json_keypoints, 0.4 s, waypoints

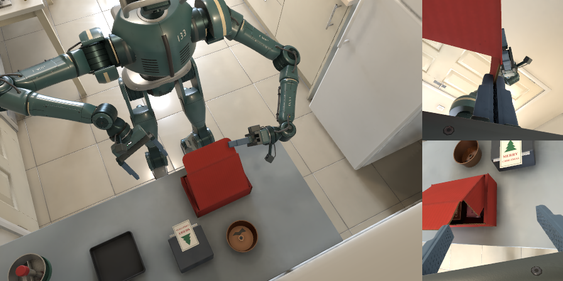R 441 -195 234, 58 33 -74, 21 -94 -25, 105. L 466 87 184, -15 -99 7, 43 0 90, 2. Base. Camera 906 -219 1217, -41 21 -88, 43 90 2
{"right": {"points": [371.5, -234.3, 323.8, 428.1, -135.7, 250.4, 454.2, -254.1, 218.5]}, "left": {"points": [483.1, 204.9, 175.4, 470.3, 86.5, 193.8, 460.9, 86.5, 173.9]}, "base": [0.0, 0.0, 0.000]}

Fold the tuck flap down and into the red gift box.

{"right": {"points": [417.5, -160.4, 352.6, 461.9, -56.2, 278.6, 493.6, -171.5, 241.2]}, "left": {"points": [479.4, 205.4, 166.2, 461.7, 87.1, 180.7, 458.6, 87.0, 157.9]}, "base": [-0.2, -0.2, 0.000]}
